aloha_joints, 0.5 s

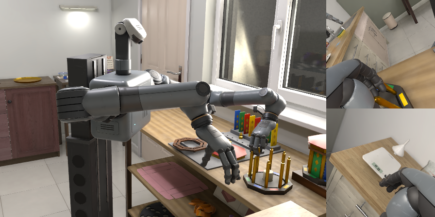R joints 46 103 -35 119 -107 77 -111, 500 -329 227, 0 0 -100, 85 -53 0, 96, tips 17 -13 122, 29 106 123, 6 107 125, -18 107 121. L joints 58 41 -38 75 101 -95 -75, 607 137 118, 3 -2 -100, 41 91 -1, 29, tips 17 -23 123, 26 -69 124, 6 -69 124, -13 -40 64. Torso joints 609. Base. Camera 601 -1248 665, -28 92 -27, 96 29 2
[1.017, 0.719, -0.656, 1.306, 1.763, -1.653, -1.316, 0.30, 0.017, -0.023, 0.123, 0.026, -0.069, 0.124, 0.006, -0.069, 0.124, -0.013, -0.040, 0.064, 0.807, 1.791, -0.607, 2.076, -1.866, 1.349, -1.936, 1.00, 0.017, -0.013, 0.122, 0.029, 0.106, 0.123, 0.006, 0.107, 0.125, -0.018, 0.107, 0.121, 0.609, 0.000, 0.000, 0.000]

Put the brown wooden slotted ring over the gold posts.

[1.046, 0.761, -0.609, 1.363, 1.806, -1.711, -1.252, 0.47, 0.016, -0.016, 0.123, 0.027, -0.077, 0.124, 0.006, -0.078, 0.124, -0.013, -0.040, 0.066, 0.808, 1.790, -0.607, 2.076, -1.866, 1.350, -1.935, 1.00, 0.017, -0.013, 0.122, 0.029, 0.106, 0.124, 0.006, 0.107, 0.125, -0.018, 0.107, 0.121, 0.609, 0.000, 0.000, 0.000]
